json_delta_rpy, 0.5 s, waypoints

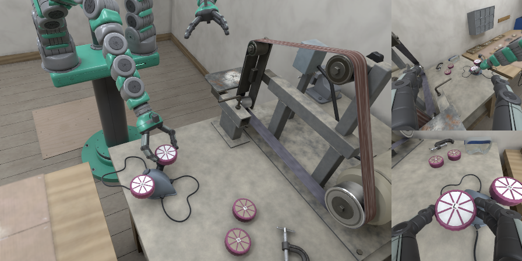R 840 -31 903, 75 14 -65, 19 -98 0, 70, tips 0 -47 145, 12 40 147, -12 40 146. L 604 258 1185, 82 -51 -27, -57 -77 -28, 126, tips 0 75 145, 12 -74 147, -12 -74 147. Camera 1387 -300 1610, -58 42 -70, 51 85 8

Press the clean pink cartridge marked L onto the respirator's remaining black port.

{"right": {"position": {"x": -2.5, "y": -17.6, "z": -17.4}, "rotation": {"roll": 0.0, "pitch": 0.5, "yaw": -1.0}, "grip": 0.43, "thumb": {"thumb_x": 0.0, "thumb_y": 29.2, "thumb_z": -4.9}, "index": {"index_x": 0.0, "index_y": -24.9, "index_z": -5.0}, "middle": {"middle_x": 0.0, "middle_y": -24.0, "middle_z": -4.1}}, "left": {"position": {"x": -0.1, "y": 0.4, "z": 0.0}, "rotation": {"roll": 0.0, "pitch": 0.0, "yaw": 0.1}}}
